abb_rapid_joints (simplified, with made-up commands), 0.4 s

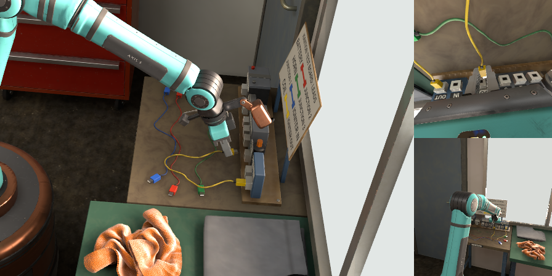R joints 9 12 103 10 43 -24, 824 -92 55, 38 6 -92, -15 99 1, 15. Camera 672 -1550 1312, 5 77 -64, 99 2 10
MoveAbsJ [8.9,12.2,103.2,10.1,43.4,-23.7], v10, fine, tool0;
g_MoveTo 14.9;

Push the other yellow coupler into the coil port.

MoveAbsJ [8.5,13.1,102.0,5.4,42.5,-12.5], v50, fine, tool0;
g_MoveTo 0.0;
